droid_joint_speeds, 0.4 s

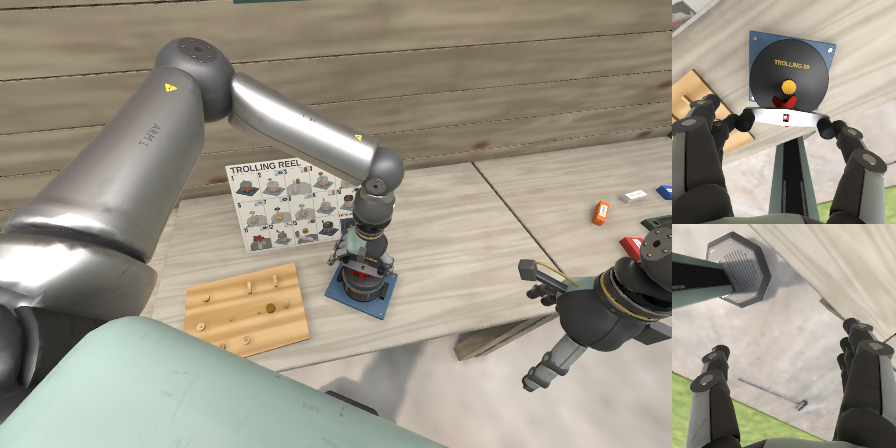R joints -40 129 52 144 -68 20 -169, 350 -236 1182, 0 1 -100, 97 -26 -1, 126, tips 0 -75 145, 23 74 147, 0 74 147, -23 74 147. L joints 101 19 -117 109 -66 1 -93, 469 79 1029, 3 3 -100, -1 -100 -3, 107, tips 0 66 145, 23 -78 145, 0 -59 147, -23 -78 145. Torso joints 891. Base. Head 20 51. Camera 127 25 1612, 59 22 -78, 34 -94 0

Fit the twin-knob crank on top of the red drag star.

[0.00, 0.00, 0.00, 0.00, 0.00, 0.00, 0.00, 0.00, 0.000, 0.000, 0.000, 0.000, 0.000, 0.000, 0.000, 0.000, 0.000, 0.000, 0.000, 0.000, -0.04, -0.01, -0.02, -0.02, 0.02, -0.03, -0.01, 0.27, 0.000, -0.004, -0.001, 0.000, 0.000, 0.000, 0.000, 0.000, 0.000, 0.000, 0.000, 0.000, 0.000, 0.000, 0.000, 0.000, 0.00, 0.00]
